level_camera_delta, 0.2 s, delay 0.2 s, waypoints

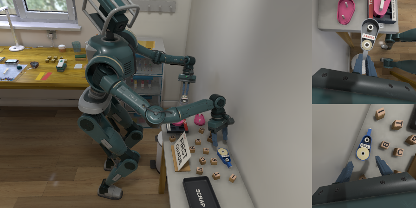R 357 761 794, 21 94 -28, -78 -1 -62, 67. L 228 761 1227, -7 89 -45, -99 0 16, 10. Base. Camera 832, 3 57 82, 100 -5 0

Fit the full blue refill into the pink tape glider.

R502499479500550499500 L500500500500500500490 B500500500
